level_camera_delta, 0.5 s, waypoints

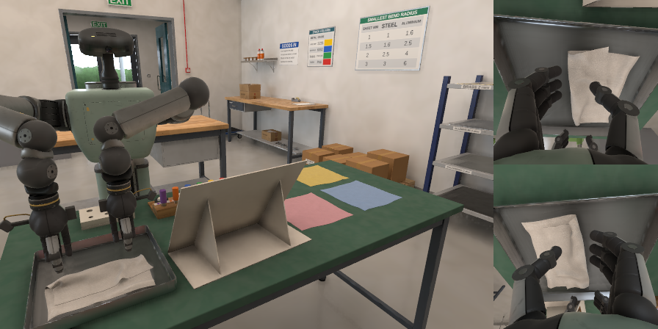R -474 453 657, 1 100 0, -51 0 86, 44, tips 0 -32 145, 23 30 146, 0 30 147, -23 30 147. L -341 457 753, 0 100 0, 50 0 -87, 44, tips 0 32 145, 23 -30 147, 0 -30 146, -23 -30 147. Base. Camera 537, 0 30 95, 100 0 0

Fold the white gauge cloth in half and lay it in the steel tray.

R502508500499500500498t500501500i500499500m500500500r500500500 L501508499499500499501t500500500i500500500m500500500r500500500
